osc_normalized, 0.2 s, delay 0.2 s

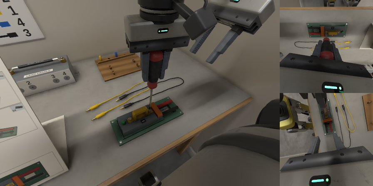R 269 -319 222, 3 47 -88, 100 -6 0, 44. L 289 -182 195, 0 0 -100, 28 96 0, 29. Base. Head -30 47. Camera 109 -40 374, 59 -34 -73, -50 -86 0

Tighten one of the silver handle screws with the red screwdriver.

[0.000, 0.000, 0.000, 0.000, 0.000, 0.000, 0.19, -0.002, -0.001, -0.002, 0.002, 0.006, 0.668, 1.00, 0.000, 0.000, 0.000, 0.000, 0.000]
